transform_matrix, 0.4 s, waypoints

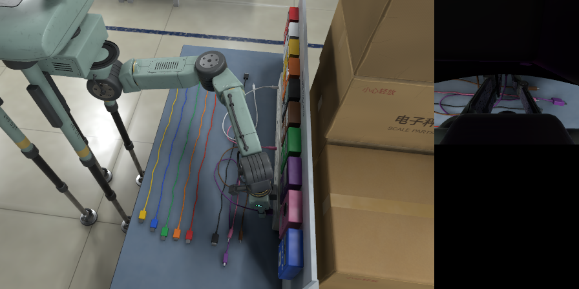R 779 -317 64, 18 1 -98, 2 -100 -1, 19. Base. Camera 693 -717 975, -8 56 -82, 99 14 0
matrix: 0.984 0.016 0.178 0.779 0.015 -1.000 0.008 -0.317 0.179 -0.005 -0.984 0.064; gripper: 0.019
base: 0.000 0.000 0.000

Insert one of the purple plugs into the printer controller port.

matrix: 0.978 0.022 0.206 0.794 0.021 -1.000 0.007 -0.314 0.206 -0.002 -0.978 0.064; gripper: 0.000
